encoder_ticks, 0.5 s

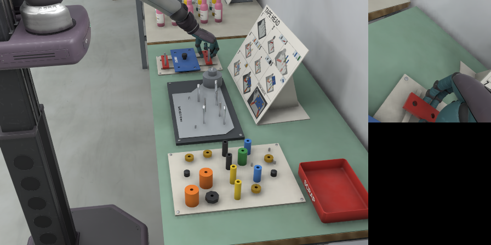R joints -59 99 -30 33 -9 31 74, 575 489 24, 0 0 -100, 100 1 0, 22, tips 15 29 124, 24 66 125, 6 66 125, -10 41 57, -21 41 52. Torso joints 908. Base. Camera 330 -1174 845, 7 82 -57, 99 -11 -3
1382,3176,1709,2422,1945,2401,2895,22,15,29,124,24,66,125,6,66,125,-10,41,57,-21,41,52,908,0,0,2048

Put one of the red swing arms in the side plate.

1316,3009,1678,2743,1963,2311,2950,7,17,52,116,22,53,121,5,53,120,-10,43,56,-21,42,51,908,0,0,2048
